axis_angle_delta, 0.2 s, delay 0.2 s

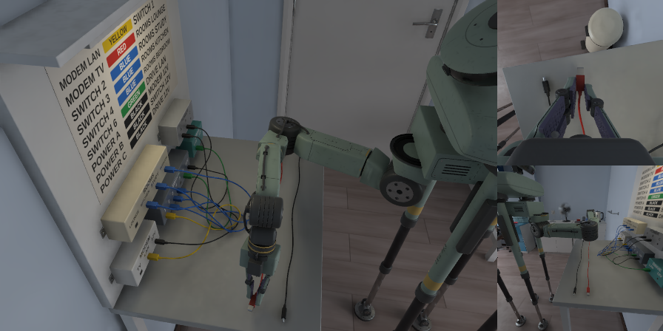R 587 306 63, 4 25 -97, 98 -18 0, 14. Base. Camera 530 758 894, 12 -74 -67, -99 -16 0

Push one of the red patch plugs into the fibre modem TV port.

position: 4.6 -0.2 0.8; rotation: 0.02 0.00 -1.00 17.2; gripper: 0.0
